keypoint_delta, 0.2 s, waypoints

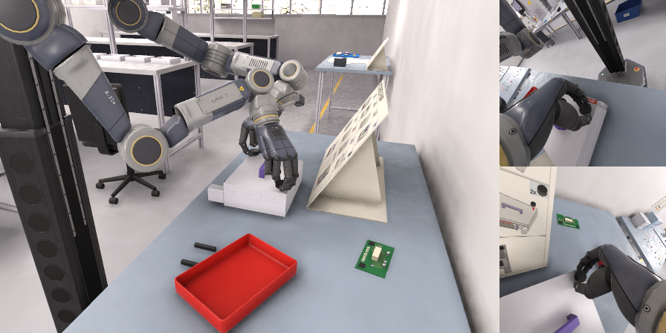R 79 360 701, 0 100 1, 40 0 -92, 23, tips 15 27 124, 24 65 125, 6 64 125, -10 40 66, -21 39 59. L 18 359 905, 0 100 0, 87 0 49, 22, tips 15 -29 125, 23 -66 125, 7 -66 125, -10 -40 66, -21 -39 59. Base. Camera 447, 0 42 91, 100 -1 0

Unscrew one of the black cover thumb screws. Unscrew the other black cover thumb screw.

R499500502503499489495499507t501512497i499495499m500495498r500500498l500500499 L500500500496499498503499503t500498499i500501500m500501500r500500500l500500500 B500500500
